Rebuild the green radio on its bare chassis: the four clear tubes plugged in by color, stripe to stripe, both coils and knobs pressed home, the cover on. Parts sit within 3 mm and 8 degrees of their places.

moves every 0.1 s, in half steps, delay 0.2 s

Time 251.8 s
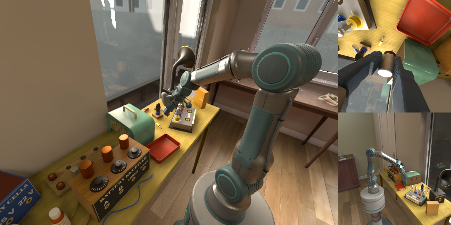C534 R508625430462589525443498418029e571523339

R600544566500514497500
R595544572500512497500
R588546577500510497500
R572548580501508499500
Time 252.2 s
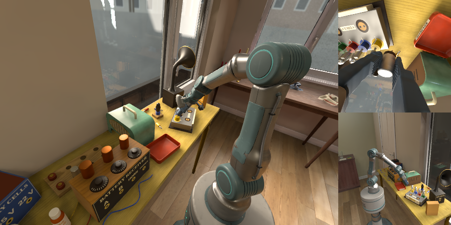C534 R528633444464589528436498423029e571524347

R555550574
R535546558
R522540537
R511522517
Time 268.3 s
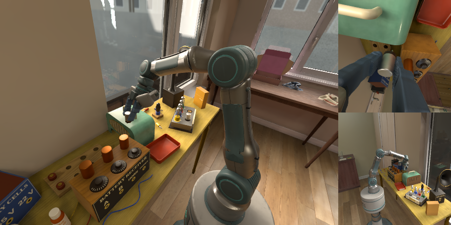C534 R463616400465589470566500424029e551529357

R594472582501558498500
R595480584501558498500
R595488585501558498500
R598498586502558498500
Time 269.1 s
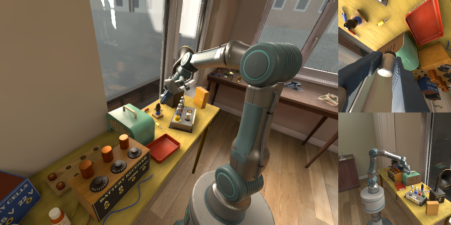C534 R502608436454589505488499401029e568524349

R593538584501554497500
R594542585501552497500
R592544586501552497500
R588548585502550499500
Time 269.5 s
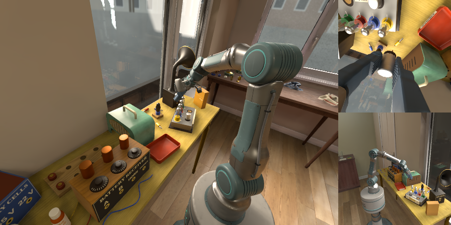C534 R522615454460589522450499413029e570525353

R583554587502548499500
R575562586503546497500
R564570586503542497500
R543576578501530498500
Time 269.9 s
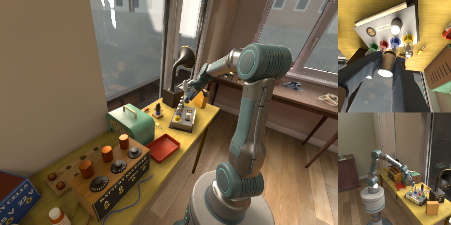C534 R540625472470589534423499436029e572528364

R524578568503520499500
R511570547503510499500
R505554527
R501528512
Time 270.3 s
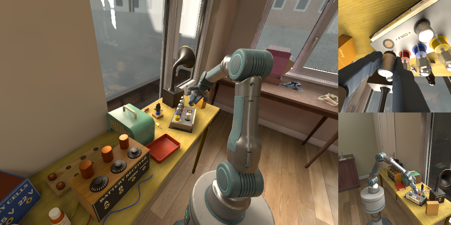C534 R549640488479589540411499455029e571535380

R501510503
hold
R499498497
hold
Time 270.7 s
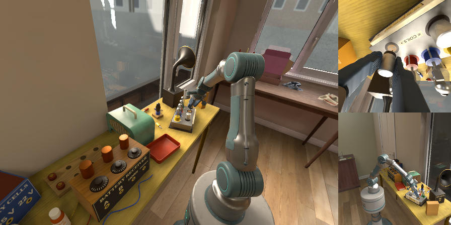C534 R550648492480589541410500456029e571538386

hold
hold
R499496497
hold
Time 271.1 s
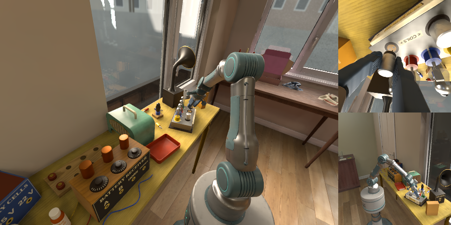C534 R550648492480589541410500456029e571538386

hold
hold
R502500496500502500500
R501502498500504500500
R500508500498508499500
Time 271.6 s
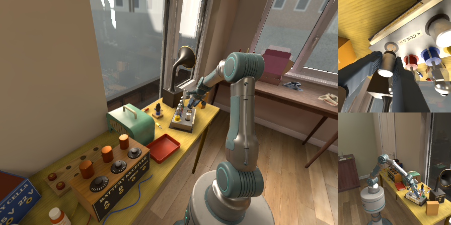C534 R550648492480589541410500456029e571538386

R502512501495510497500
R502514501496508498500
R501512498498508499500
R502510496500506500500
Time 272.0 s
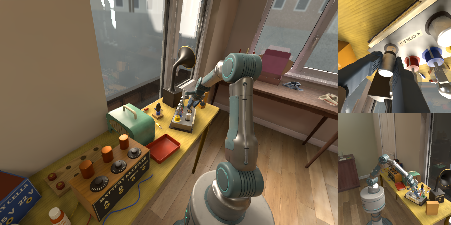C534 R549650493483590540408500461029e570539387

R501508496500508500500
R501506498500510500500
R501504498500510500500
R501504498500510500500
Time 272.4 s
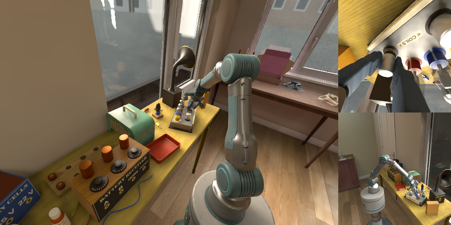C534 R549652493486590541406500466029e569540388

R501504496499512502500
R501502496499512502500
R501502496498512501500
R501500496498512499500
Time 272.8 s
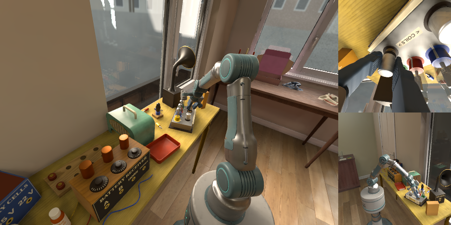C534 R549653493489590542403500474029e568540388

R501498496500512500500
R501498496500512500500
R501498496500512502500
R501496496500496500500
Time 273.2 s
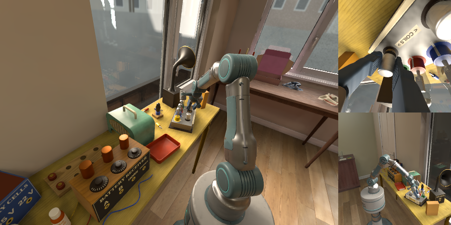C534 R549653494492590543402500482029e567540388

hold
hold
hold
hold
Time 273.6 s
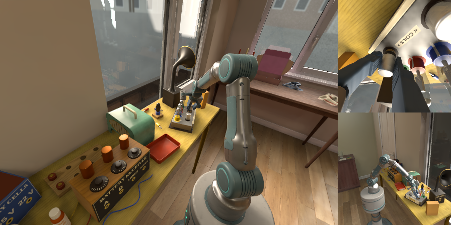C534 R549653493492590543402500481029e567540388

R500504498500502500500
R500512498
R500518498
R502516498
R502514498
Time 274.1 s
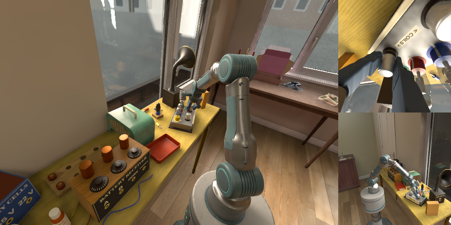C534 R549655493493590543402501482029e567541389

R500518498
hold
hold
R500512498
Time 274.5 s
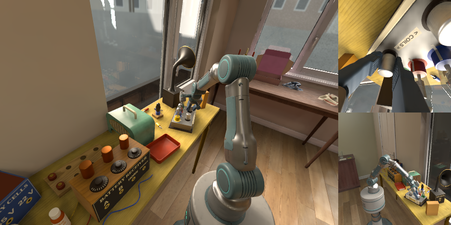C534 R549656493493590544402501482029e567541390

R500504498
R500498498
R500494498
R500492498
hold
